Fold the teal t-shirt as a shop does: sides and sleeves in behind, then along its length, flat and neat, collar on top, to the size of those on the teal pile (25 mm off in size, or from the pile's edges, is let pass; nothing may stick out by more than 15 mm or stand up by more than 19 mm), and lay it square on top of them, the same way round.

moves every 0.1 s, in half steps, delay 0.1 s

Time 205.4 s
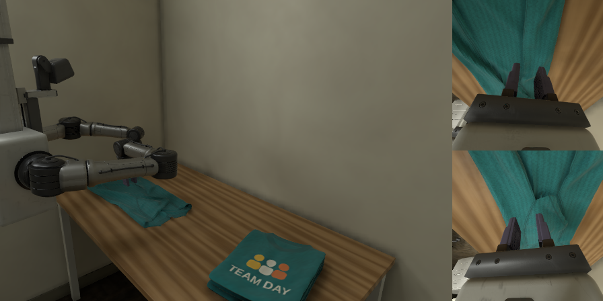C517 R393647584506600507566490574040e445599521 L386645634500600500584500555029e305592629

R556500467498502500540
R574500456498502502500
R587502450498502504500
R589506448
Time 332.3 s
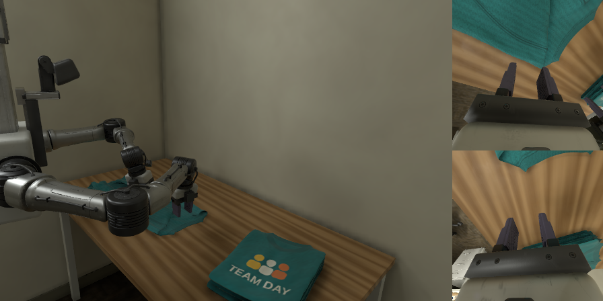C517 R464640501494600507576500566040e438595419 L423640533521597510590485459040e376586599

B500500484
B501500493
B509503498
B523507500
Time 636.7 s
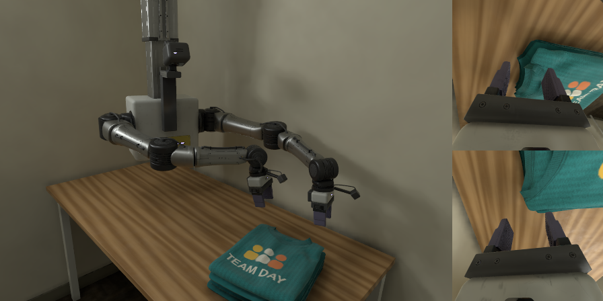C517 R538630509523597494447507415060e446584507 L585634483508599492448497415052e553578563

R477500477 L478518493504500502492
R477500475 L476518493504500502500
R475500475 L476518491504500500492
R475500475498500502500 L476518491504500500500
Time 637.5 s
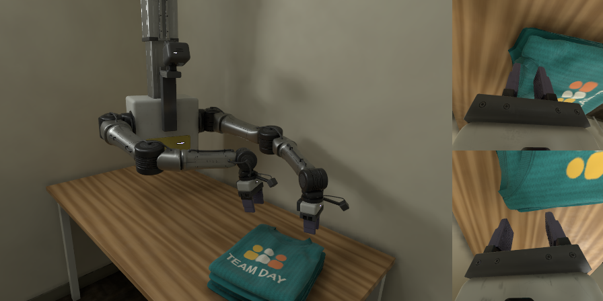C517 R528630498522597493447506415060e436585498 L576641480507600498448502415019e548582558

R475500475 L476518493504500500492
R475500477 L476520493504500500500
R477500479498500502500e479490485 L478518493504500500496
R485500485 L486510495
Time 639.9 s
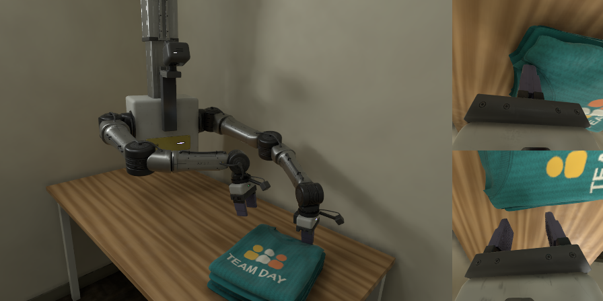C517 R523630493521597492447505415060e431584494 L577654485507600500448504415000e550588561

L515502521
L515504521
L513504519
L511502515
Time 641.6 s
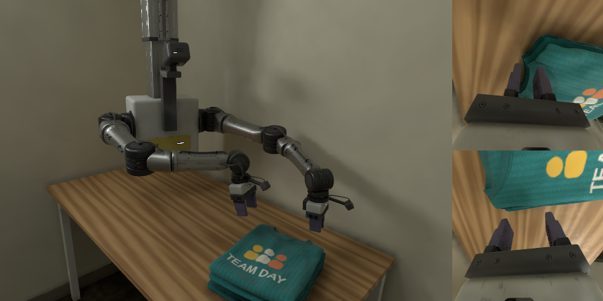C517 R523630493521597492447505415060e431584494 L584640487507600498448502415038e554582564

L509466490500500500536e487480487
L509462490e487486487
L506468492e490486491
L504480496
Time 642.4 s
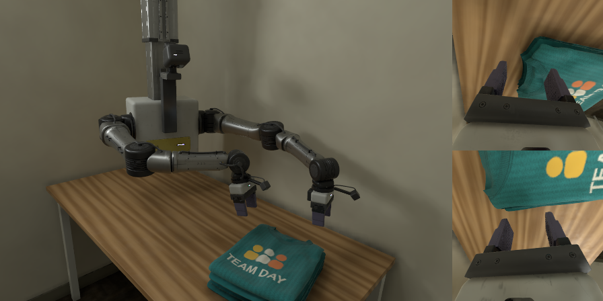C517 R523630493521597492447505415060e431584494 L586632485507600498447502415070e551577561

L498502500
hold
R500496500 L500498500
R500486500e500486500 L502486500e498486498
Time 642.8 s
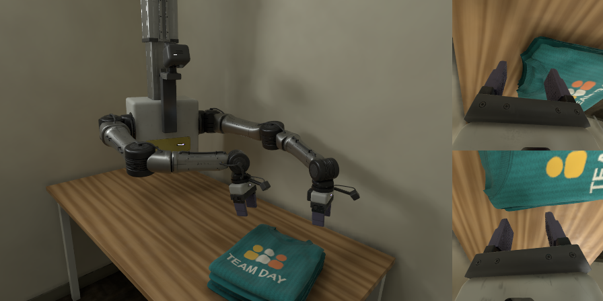C517 R523630493521597492447505415060e431584494 L586632485507600498447502415070e551577561

R500470500e500472500 L500470500e498470498
R500456498e500458500 L500456498e498458498
R500448498e500452500 L500448500e500452500
R500446500e500448500 L500446500e500450500
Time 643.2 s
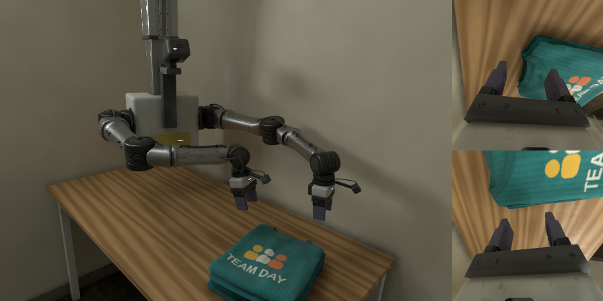C517 R523621492521597492447505415060e431576494 L586624485507600498447502415070e551569561

R500450502e500452500 L500450500e500452500
R500454500e500454500 L500454500e500454500
R500454500e500454500 L500454500e500454500
R500456500e500456500 L500456500e500456500
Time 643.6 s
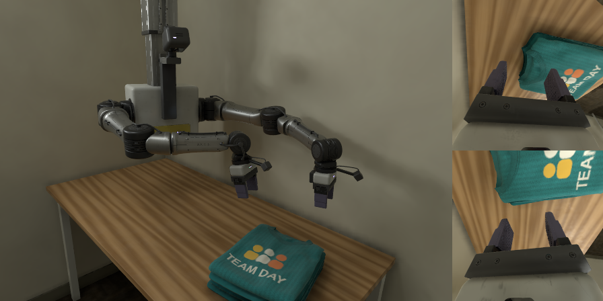C517 R522611493521597492447505415060e431566494 L586613485507600498447502415070e551559561

R500458500e500458500 L500458500e500458500
R500460500e500458500 L500460500e500458500
R500462500e500458500 L500462500e500458500
R500470500e500464500 L500470500e500462498
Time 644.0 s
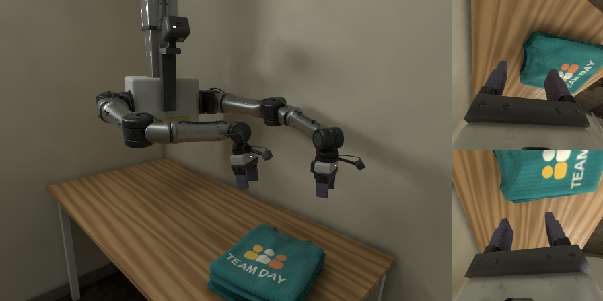C517 R523601493521597492447505415060e431557494 L586604485507600498447502415070e551550561

R500484500e498478500 L500484500
hold
hold
hold
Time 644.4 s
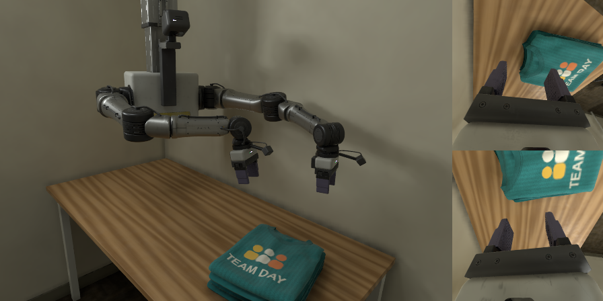C517 R522600493521597492447505415060e431554494 L586603485507600498447502415070e551547561

hold
hold
hold
hold
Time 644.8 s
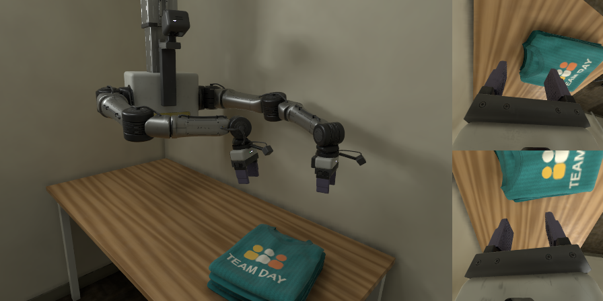C517 R522600493521597492447505415060e431554494 L586603485507600498447502415070e551547561

hold
hold
hold
hold
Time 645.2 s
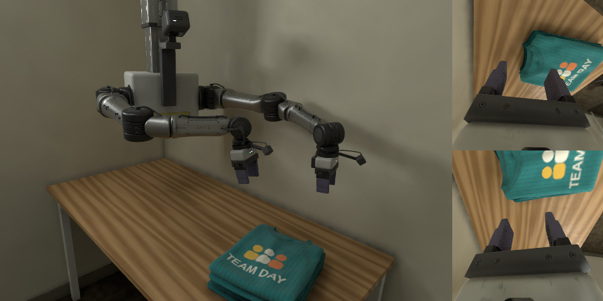C517 R523600493521597492447505415060e431554494 L586603485507600498447502415070e551547561

hold
hold
hold
hold
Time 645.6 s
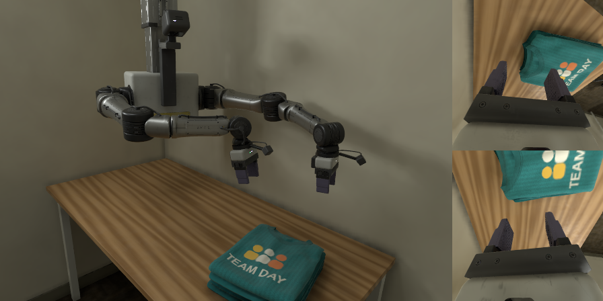C517 R523600493521597492447505415060e431554494 L586603485507600498447502415070e551547561

done
